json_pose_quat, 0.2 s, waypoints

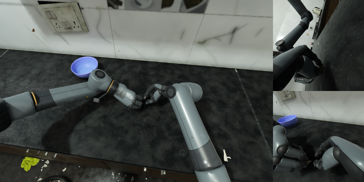R 582 -134 26, -26 60 -76, 96 21 -17, 1, tips 17 34 123, 25 59 124, 6 44 75, -13 40 66. L 554 -95 22, 30 -56 -77, 62 73 -29, 0, tips 17 -37 124, 24 -53 125, 6 -44 69, -13 -41 61. Camera 211 -139 584, 60 9 -80, 14 -99 -1
{"right": {"position": [0.582, -0.134, 0.026], "rotation": [0.314, -0.610, -0.711, -0.152], "gripper": 0.001, "thumb": [0.017, 0.034, 0.123], "index": [0.025, 0.059, 0.124], "middle": [0.006, 0.044, 0.075], "ring": [-0.013, 0.040, 0.066]}, "left": {"position": [0.554, -0.095, 0.022], "rotation": [0.240, 0.284, 0.897, -0.237], "gripper": 0.000, "thumb": [0.017, -0.037, 0.124], "index": [0.024, -0.053, 0.125], "middle": [0.006, -0.044, 0.069], "ring": [-0.013, -0.041, 0.061]}}

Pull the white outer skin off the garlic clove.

{"right": {"position": [0.581, -0.133, 0.024], "gripper": 0.003, "thumb": [0.017, 0.032, 0.123], "index": [0.025, 0.060, 0.125]}, "left": {"position": [0.554, -0.095, 0.021], "thumb": [0.019, -0.040, 0.123], "index": [0.024, -0.049, 0.124]}}
